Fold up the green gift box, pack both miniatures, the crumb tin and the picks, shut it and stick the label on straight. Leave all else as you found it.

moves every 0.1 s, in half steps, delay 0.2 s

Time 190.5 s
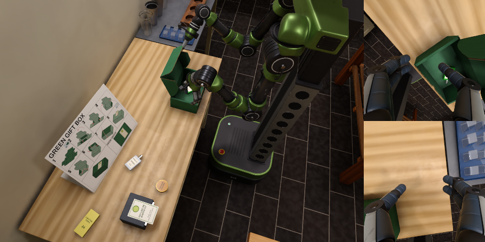C558 R510775555468593517535494594075t500453645i512545647m488546647e605767548 L517768450491600498447497585057t500538645i512463647m488463647e596772437

L432512376496498507500
L422518382496498507500
L414522387497496505500
L409526394
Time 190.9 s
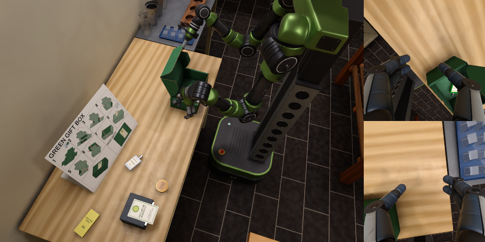C558 R510775555468593518535494594075t500453645i512545647m488546647e605767548 L508769429487599497447496585057t500538645i512463647m488463647e588771434

L404528398498494504500
L402530403498494504500
L400532407496492503500
L395534411496492503500
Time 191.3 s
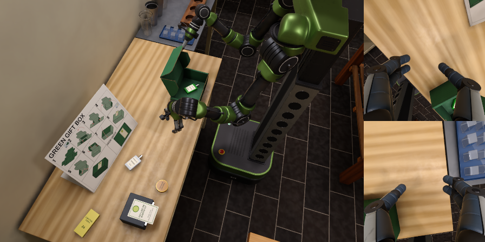C558 R510775555468593518535494594075t500453645i512545647m488546647e606767548 L493774412486599496445495584057t500538645i512463647m488463647e577769428

L392536417496490500500
L391538420494490499500
L388538425492488498500
L384538428489488499500
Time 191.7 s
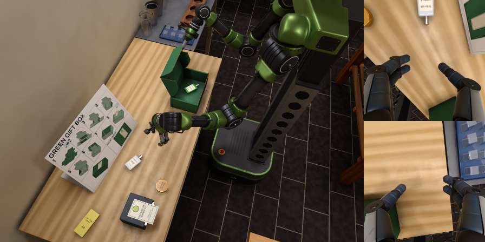C558 R510775555468593518535494594075t500453645i512545647m488546647e606767548 L476779398486599494442496581057t500538645i512463647m488463647e565764421

L391530432490484502500
L407518428490478506500
L432506440493478510500
L462500460
